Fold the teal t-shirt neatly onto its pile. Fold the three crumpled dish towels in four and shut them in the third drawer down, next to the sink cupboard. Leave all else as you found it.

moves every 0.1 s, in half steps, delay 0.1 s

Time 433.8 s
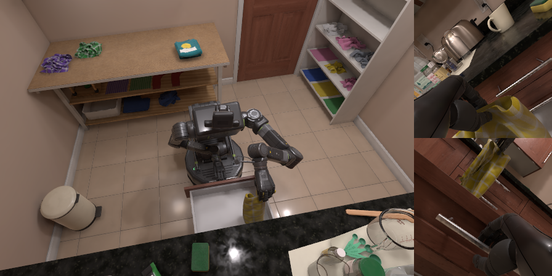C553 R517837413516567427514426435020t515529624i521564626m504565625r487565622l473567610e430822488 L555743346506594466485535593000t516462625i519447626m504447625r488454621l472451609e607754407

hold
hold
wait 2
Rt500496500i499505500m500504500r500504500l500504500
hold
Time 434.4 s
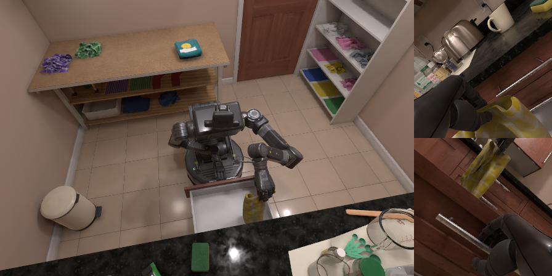C553 R517837413516567427514426435029t515524624i521569626m504569625r487569622l473572610e430822488 L555743346506594466485535593000t516462625i519447626m504447625r488454621l472451609e607754407

hold
Rm500502500
Rm500502500
Rm500502500
Rm500503500
hold
Re499506490
Re493510473
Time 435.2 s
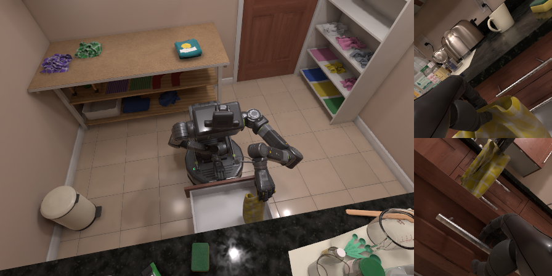C553 R517837413516567427514425435037t514521624i521573626m504572625r487573622l473575610e430822488 L555743346506594466485535593000t516462625i519447626m504447625r488454621l472451609e607754407

Rm500502501e489512461
R498492507m500502501
R494480521
R494472532
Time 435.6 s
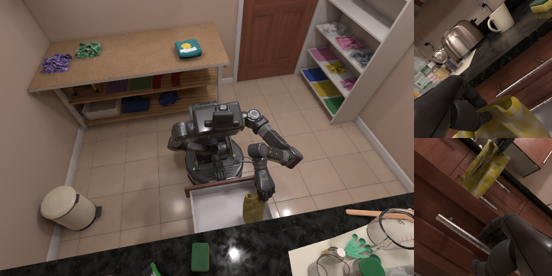C553 R517837413516566427513425435038t515521624i521573626m504574625r487573622l473575610e428824483 L555743346506594466485535593000t516462625i519447626m504447625r488454621l472451609e607754407

R492470534m500499500
R482476527r500501500
R465490514498498501500
R454500507t500499500
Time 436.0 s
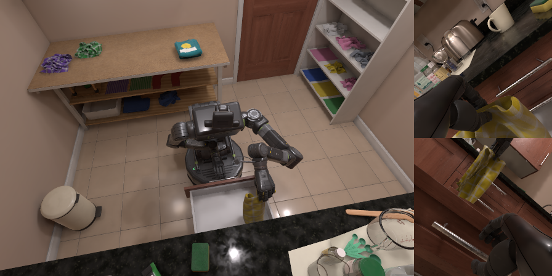C553 R514831419516567427514426435038t515521624i521573626m504574626r487573622l473575610e425821487 L555743346506594466485535593000t516462625i519447626m504447625r488454621l472451609e607754407

R448500502499498498500
R448500502499496498500l500501500
R448502502
R448500501498498501500i500501500m500501500
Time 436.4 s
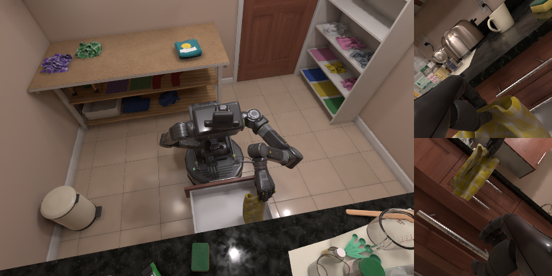C553 R504831420518566427515425435038t514520624i521573626m504574626r487574622l473576610e413815485 L555743346506594466485535593000t516462625i519447626m504447625r488454621l472451609e607754407

R445500499498498501500
R442502498498498501500t501499500r500501500
R442502496498496501500
R439502495l499501500
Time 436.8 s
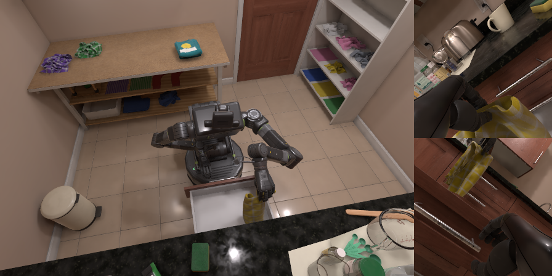C553 R492832420519566427516424437039t515520624i521574626m504574626r487574622l473576610e400808480 L555743346506594466485535593000t516462625i519447626m504447625r488454621l472451609e607754407

R439502493498498501500
R438502491498498501500t500499500i500501500m500501500r500501500 L501496502
R433500489500498500500
R430500485
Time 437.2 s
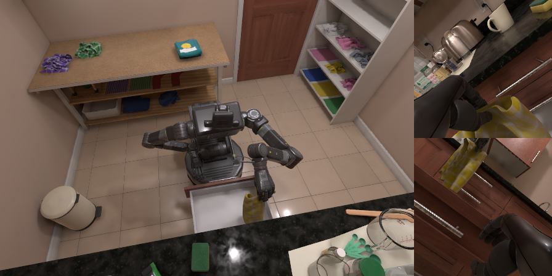C553 R478833418521565427518424438040t515519624i521574626m504575626r487575622l472577610e388797472 L555743346506594466485535593000t516462625i519447626m504447625r488454621l472451609e607754407

R426500480505500503500
R420500476508502504500l500501500
R415500471509504503500
R434500478507504502500
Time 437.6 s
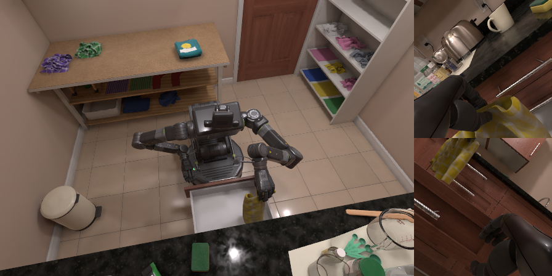C553 R462833414522567429519426435042t515518624i521575626m504575626r487576622l472577610e378781461 L555743346506594466485535593000t516462625i519447626m504447625r488454621l472451609e607754407

R469498489
hold
hold
hold
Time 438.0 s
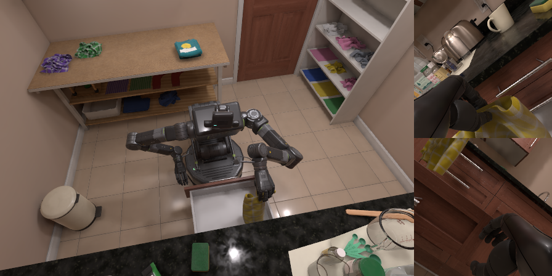C553 R453833411520570431518428433042t515518624i521575626m504575626r487576622l472578610e374773454 L555743346506594466485535593000t516462625i519447626m504447625r488454621l472451609e607754407

hold
hold
R503500503
hold
hold
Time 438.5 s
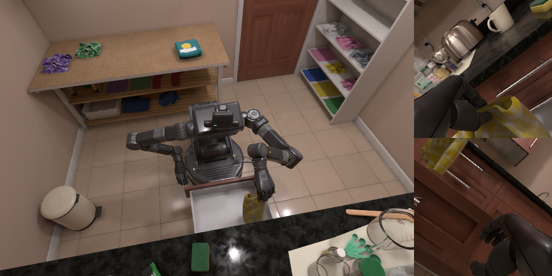C553 R453834411520570431518428433042t515518624i521575626m504575626r487576622l472578610e374773455 L555743346506594466485535593000t516462625i519447626m504447625r488454621l472451609e607754407

hold
R465498484505502503500
R430498468508502504500t500499500i500501499r501501500
R422498463509504503500
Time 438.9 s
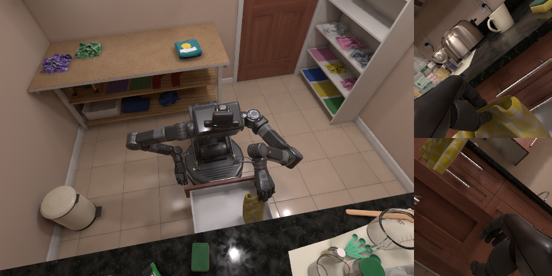C553 R452834411520570432518429432042t515518624i521575626m504575626r487576622l472578610e374771452 L555743346506594466485535593000t516462625i519447626m504447625r488454621l472451609e607754407

R433498463509504503500m500501500r500501500l500501500
R451496461509502503500
R469492458512500504500t500499500
R481482443512496504500
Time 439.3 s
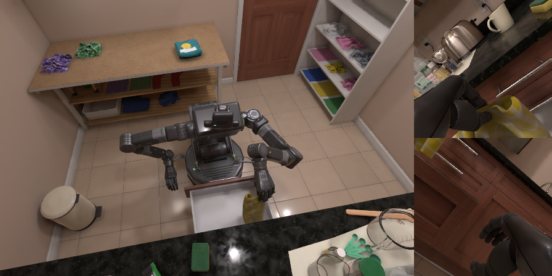C553 R436834401517576437519435426043t515518624i521576625m504576626r487577622l472579610e373755438 L555743346506594466485535593000t516462625i519447626m504447625r488454621l472451609e607754407

R490472425512494504500t500499500i500501500m500501499r500501500l500501500
R498464410513492506500
R504456404513492506500t500499500m500501500r500501500
R507450407512492504500
